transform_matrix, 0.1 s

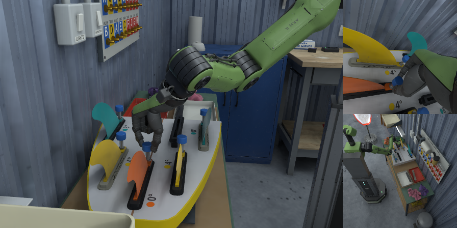R 458 -541 158, 0 -1 -100, -25 -97 1, 12, tips 15 28 125, 15 66 126, 7 45 70, -10 42 62. Base. Camera 1021 -230 485, -85 -38 -36, -41 91 1
matrix: 0.967 -0.254 -0.001 0.458 -0.254 -0.967 -0.006 -0.541 0.001 0.006 -1.000 0.158; gripper: 0.012; thumb: 0.015 0.028 0.125; index: 0.015 0.066 0.126; middle: 0.007 0.045 0.070; ring: -0.010 0.042 0.062
base: 0.000 0.000 0.000

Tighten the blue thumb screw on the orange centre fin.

matrix: 0.967 -0.255 -0.001 0.458 -0.255 -0.967 -0.005 -0.541 0.000 0.006 -1.000 0.158; gripper: 0.017; thumb: 0.015 0.025 0.124; index: 0.016 0.070 0.125; ring: -0.010 0.042 0.061
